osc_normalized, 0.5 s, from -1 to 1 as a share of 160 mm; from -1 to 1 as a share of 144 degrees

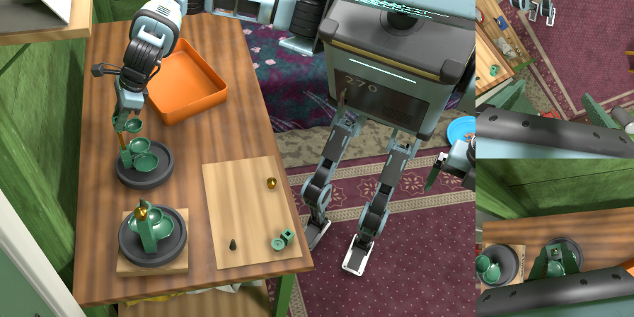R 558 -539 1013, 34 -29 -89, -65 -76 0, 25. L 440 263 1124, 0 0 -100, 0 100 0, 110. Base. Camera 1113 160 1880, -54 -33 -77, -52 85 0

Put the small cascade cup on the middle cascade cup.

[0.018, -0.014, -0.112, 0.000, 0.000, 0.000, 1.00, 0.000, 0.000, 0.000, 0.000, 0.000, 0.000, -1.00, 0.000, 0.000, 0.000]
